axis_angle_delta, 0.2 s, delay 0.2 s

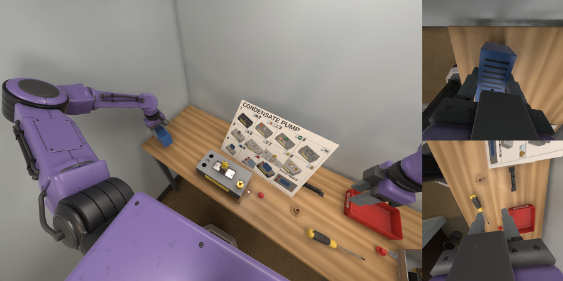R 431 -306 251, 1 0 -100, 99 -17 1, 38. L 447 522 82, 0 1 -100, 95 -30 0, 55. Base. Camera 117 35 689, 54 27 -80, 45 -89 0

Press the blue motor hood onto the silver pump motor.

right position: -0.1 -0.1 0.0; rotation: 0.75 -0.66 -0.10 0.1
left position: -1.0 -8.2 5.4; rotation: 0.05 -0.10 0.99 2.1; gripper: 4.5
base: 0.0 0.0 0.0
